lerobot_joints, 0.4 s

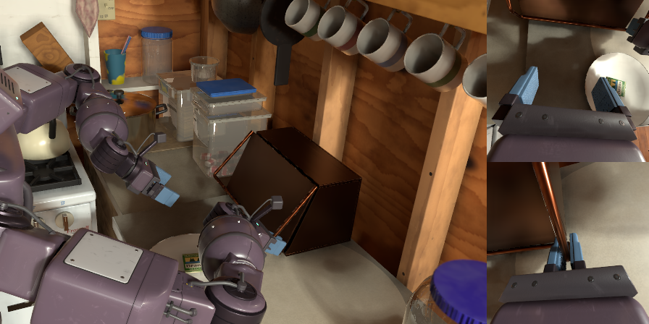R joints 71 43 -72 101 16 -72 -94, 708 -91 49, 82 -2 -57, -2 -100 0, 11. L joints 78 65 -80 142 23 -82 -84, 515 139 119, 78 -11 -62, -14 -99 0, 92. Torso joints 232. Camera 139 -961 778, 42 79 -44, 89 -44 6
{"right_j1.pos": 70.8, "right_j2.pos": 43.5, "right_j3.pos": -71.8, "right_j4.pos": 101.4, "right_j5.pos": 16.3, "right_j6.pos": -72.2, "right_j7.pos": -94.1, "right_grip.pos": 11, "left_j1.pos": 77.7, "left_j2.pos": 64.6, "left_j3.pos": -80.4, "left_j4.pos": 142.5, "left_j5.pos": 23.0, "left_j6.pos": -82.3, "left_j7.pos": -84.0, "left_grip.pos": 98, "t1.pos": 231.8}

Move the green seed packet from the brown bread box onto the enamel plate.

{"right_j1.pos": 70.9, "right_j2.pos": 43.0, "right_j3.pos": -72.0, "right_j4.pos": 100.3, "right_j5.pos": 16.7, "right_j6.pos": -72.2, "right_j7.pos": -94.5, "right_grip.pos": 10, "left_j1.pos": 77.8, "left_j2.pos": 64.6, "left_j3.pos": -80.4, "left_j4.pos": 142.5, "left_j5.pos": 23.1, "left_j6.pos": -82.3, "left_j7.pos": -84.0, "left_grip.pos": 98, "t1.pos": 231.5}
